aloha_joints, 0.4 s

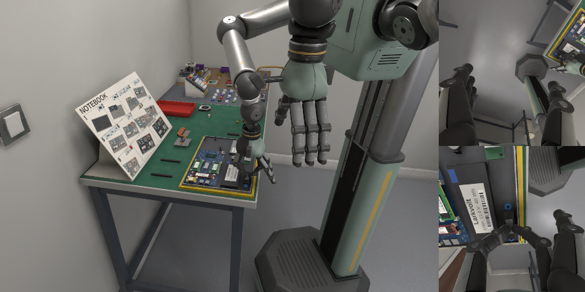R joints 76 -2 -110 90 -70 -13 22, 391 70 50, 0 0 -100, -93 36 0, 0, tips 0 -11 144, 23 78 145, 0 7 146, -23 85 142. L joints 150 65 -138 128 -84 22 -126, 397 362 359, 0 0 -100, 1 -100 0, 126, tips 0 76 145, 23 -74 147, 0 -74 147, -23 -74 147. Torso joints 888. Base. Camera 615 798 620, -14 -84 -52, -99 17 0
[2.623, 1.140, -2.412, 2.237, -1.464, 0.386, -2.191, 1.00, 0.000, 0.076, 0.145, 0.023, -0.074, 0.147, 0.000, -0.074, 0.147, -0.023, -0.074, 0.147, 1.333, -0.028, -1.922, 1.564, -1.222, -0.234, 0.387, 0.00, 0.000, -0.011, 0.144, 0.023, 0.078, 0.145, 0.000, 0.007, 0.146, -0.023, 0.085, 0.142, 0.888, 0.000, 0.000, 0.000]

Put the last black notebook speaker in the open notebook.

[2.623, 1.140, -2.412, 2.237, -1.464, 0.386, -2.191, 1.00, 0.000, 0.076, 0.145, 0.023, -0.074, 0.147, 0.000, -0.074, 0.147, -0.023, -0.074, 0.147, 1.316, -0.032, -1.935, 1.545, -1.205, -0.245, 0.372, 0.00, 0.000, -0.005, 0.142, 0.023, 0.078, 0.145, 0.000, -0.004, 0.141, -0.023, 0.085, 0.142, 0.888, 0.000, 0.000, 0.000]
